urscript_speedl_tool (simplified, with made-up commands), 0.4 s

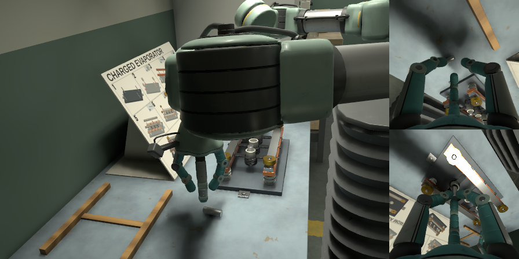R 135 325 833, 1 100 -1, -8 -1 -100, 9, tips 0 -11 146, 11 7 146, -11 7 146. L -14 379 587, 0 100 0, -89 0 46, 32, tips 0 24 146, 21 -12 147, -21 -12 146. Base. Camera 1289, -3 39 92, 100 8 0

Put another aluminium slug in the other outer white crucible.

right: speedl(in_tool([0.001, 0.000, 0.022, 0.00, 0.00, 0.00]), a=5)
right: rq_move(255)
right: set_thumb([0.000, 0.000, 0.000])
right: set_index([0.000, 0.000, 0.000])
right: set_middle([0.000, 0.000, 0.000])
left: speedl(in_tool([0.000, 0.000, 0.000, 0.00, 0.00, 0.00]), a=5)
left: rq_move(197)
left: set_thumb([0.000, 0.000, 0.000])
left: set_index([0.000, 0.000, 0.000])
left: set_middle([0.000, 0.000, 0.000])
set_base([0.000, 0.000, 0.000])
